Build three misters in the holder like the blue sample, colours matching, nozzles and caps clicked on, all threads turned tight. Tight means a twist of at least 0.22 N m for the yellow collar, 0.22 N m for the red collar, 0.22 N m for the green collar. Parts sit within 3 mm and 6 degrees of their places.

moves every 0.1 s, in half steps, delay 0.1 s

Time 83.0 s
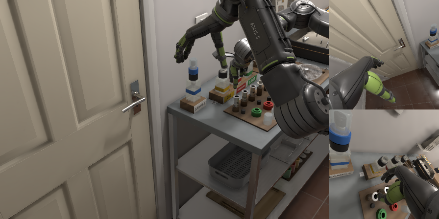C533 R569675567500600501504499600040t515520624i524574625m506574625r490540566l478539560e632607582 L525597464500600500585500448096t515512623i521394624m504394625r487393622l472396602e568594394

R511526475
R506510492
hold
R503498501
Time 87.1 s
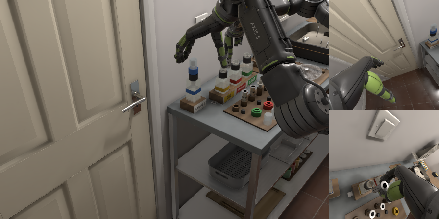C533 R565650591501600500504500600014t515532624i524561625m506561625r490542556l478541551e639597585 L525596464500600500585500448096t515512623i521394624m504394625r487393622l472396602e568594394

R504498499
hold
hold
hold
R491504510506500500500
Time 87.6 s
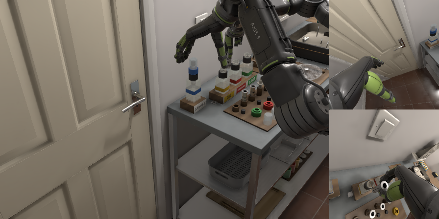C533 R565650590500600500504500600014t515532624i524561625m506561625r490542556l478541551e639597585 L525596463500600500585500448096t515512623i521394624m504394625r487393622l472396602e568594394

R481508519513500500500
R481508519
R488506515504500499500
R495504510
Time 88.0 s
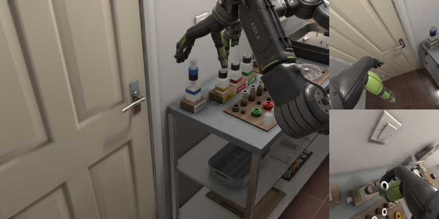C533 R561651593501600506504494600014t515532624i524561625m506561625r490542556l478541551e636599583 L525596463500600500585500448096t515512623i521394624m504394625r487393622l472396602e568594394

R499502504
R503502501
R504506499
R504510499
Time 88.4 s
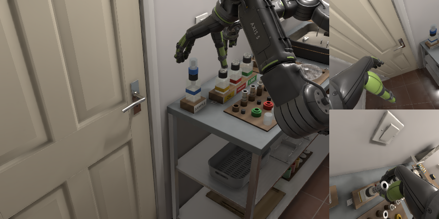C533 R560653595501600507504493600014t515532624i524561625m506561625r490542556l478541551e635600582 L525596464500600500585500448096t515512623i521394624m504394625r487393622l472396602e568594394

R503514501
R503524501t502508498m500495498r500501500
R504536501
R504540501
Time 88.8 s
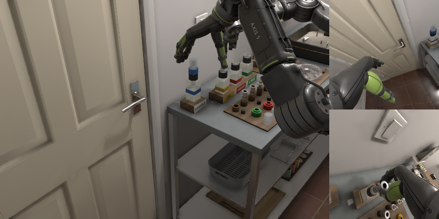C533 R560657595501600507504493600014t515532624i524561625m506561625r490542556l478541551e634601582 L525596463500600500585500448096t515512623i521394624m504394625r487393622l472396602e568594394

R503534501
R504526501
R504514501
R504506501
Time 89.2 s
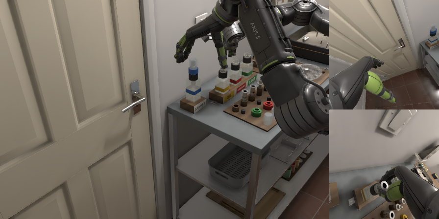C533 R560665595501600507504493600014t516532624i524561625m506561625r490543556l478541551e634605583 L525596464500600500585500448096t515512623i521394624m504394625r487393622l472396602e568594394

hold
hold
Rt500506499i499496499m500497499
Rt500502500i500499500m500499500
Rt500499500i500501500m500501500
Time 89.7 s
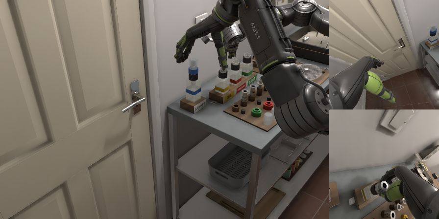C533 R560665595501600507504493600014t516532624i524561625m506561625r490543556l478541551e634606583 L525596463500600500585500448096t515512623i521394624m504394625r487393622l472396602e568594394

Rt500498500i500502500m500502500
hold
hold
Rt500498500i500502500m500502500
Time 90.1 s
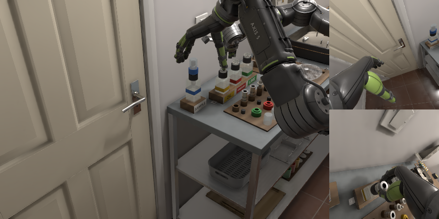C533 R560665595501600507504493600018t516530624i524563625m506562625r490543556l478541551e634606583 L525596463500600500585500448096t515512623i521394624m504394625r487393622l472396602e568594394

R502500499
R502502499t500495500i500505500m500506500r500500501l500500501
R503504501m500506500r500499502l500499503
R503506501t500495500i500505500m500509501r500498506
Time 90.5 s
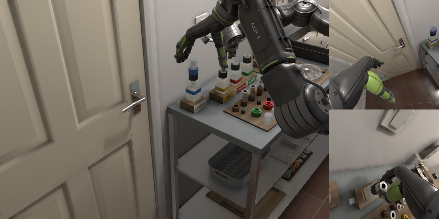C533 R560666595501600507504493600022t516527624i524565625m506564624r490543556l478541551e634606583 L525596463500600500585500448096t515512623i521394624m504394625r487393622l472396602e568594394

Rt500496500i500505500m500509501r500499504l501498505
Rm500504500
Rm500501500r500500502
R506494498t500497500i500503500m500501500l500500502
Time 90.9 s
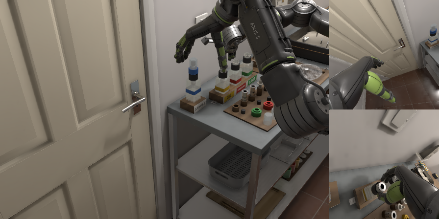C533 R560667595501600506504493600036t515522624i524571626m506574625r490541561l479539556e633606583 L525596464500600500585500448096t515512623i521394624m504394625r487393622l472396602e568594394

R512480492498500501500r500500502
R521468482r500500502l500500502
R540476463496500501500r500500502
R556496447494500502500t500499500l500500502
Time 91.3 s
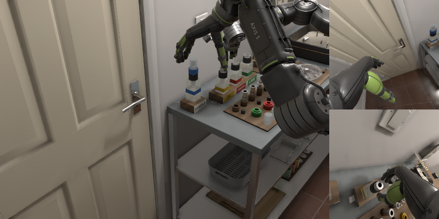C533 R562663593501600506504494600040t515520624i524574626m506575625r490541564l478539558e635604584 L525596464500600500585500448096t515512623i521394624m504394625r487393622l472396602e568594394

R557528445r500499501
R550552449496500499500r500499501
R547564452495500497500r500499501
R545562457496500499500
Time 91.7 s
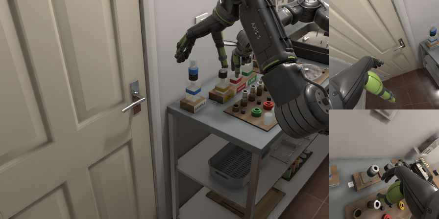C533 R573668581500600503504497600041t515519624i524574626m506575625r490541565l478539560e640604588 L526596463500600500585500448096t515512623i521394624m504394625r487393622l472396602e568594394

R535546467
R525530479497500499500
R515514489497500499500
hold
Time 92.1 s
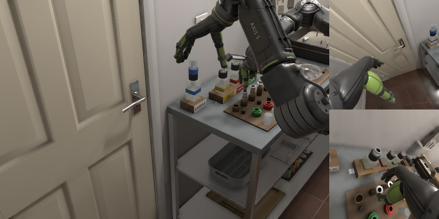C533 R580679573500600501504499600041t515519624i524574626m506575625r490540566l478539560e640609590 L525596464500600500585500448096t515512623i521394624m504394625r487393622l472396602e568594394

hold
hold
hold
R505516503t500503500i499498500m500499500l501500499
R507532502t500508499i499496499m500497499r500501498l501500498
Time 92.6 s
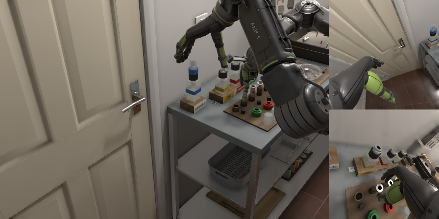C533 R581680573500600500504500600041t515519624i524574626m506575625r490540566l478539560e640609590 L525596464500600500585500448096t515512623i521394624m504394625r487393622l472396602e568594394

R507536502t500503500i500498500m500499500r499500500l501500500
R504532501t500506499i500497499m500497499r500500498l500500499
R504518501t500503500i500496500m500496500r500500501l500500501
R504506501
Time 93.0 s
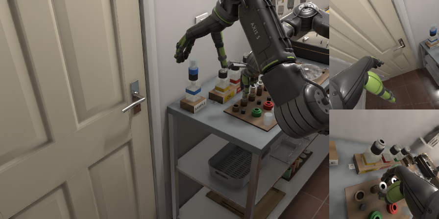C533 R581687573500600500504500600033t515524624i524571625m506573625r490540565l479539559e639613590 L525596464500600500585500448096t515512623i521394624m504394625r487393622l472396602e568594394

Rm500497501
Rt500499500i500501500m500500501
Rt500504499i500499500m500498500r500500499l500500499
Rt500503500i500497500m500495500r500500501l501500500
Rl501500500
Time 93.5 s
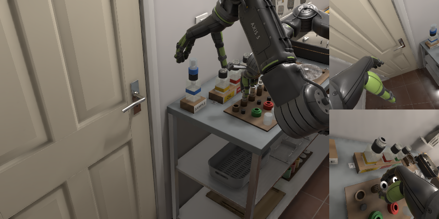C533 R582688573500600500504500600025t515528624i523568625m506568625r490540565l479539559e639614590 L525596463500600500585500448096t515512623i521394624m504394625r487393622l472396602e568594394

Ri500496500m500495500r500500501l500500501
Rt499502501i500496501m500495500
Rt499503500i500496500m500495500
Rt500503500i500495500m500495500
